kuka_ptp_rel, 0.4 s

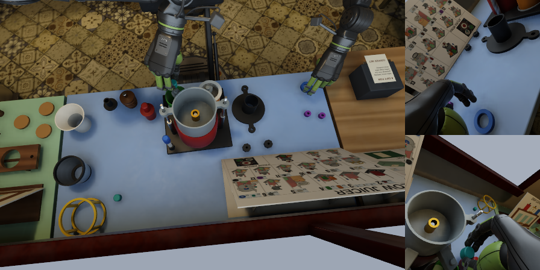R joints 119 16 -103 120 84 -100 131, 398 -53 991, 3 -3 -100, 84 -54 4, 15, tips 15 32 124, 24 62 125, 6 61 125, -10 42 56, -22 42 51. L joints 101 101 -119 110 100 -39 -34, 361 438 811, 3 2 -100, -84 54 -1, 60, tips 15 -10 125, 24 -84 126, 6 -85 125, -10 -40 66, -21 -39 60. Torso joints 352. Base. Camera 722 1 1513, -29 2 -96, 13 99 -2

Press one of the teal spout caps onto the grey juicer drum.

R: PTP_REL {A1 -3.40, A2 -1.96, A3 -2.64, A4 0.76, A5 -3.39, A6 1.02, A7 3.98}
R: GRIP(0.1)
R: SET_thumb({thumb_x -0.2, thumb_y -6.0, thumb_z 1.9})
R: SET_index({index_x 0.6, index_y 2.7, index_z 0.7})
R: SET_middle({middle_x -0.6, middle_y 1.7, middle_z 0.6})
L: PTP_REL {A1 0.01, A2 0.05, A3 -0.03, A4 -0.06, A5 0.13, A6 0.01, A7 -0.18}
L: GRIP(59.9)
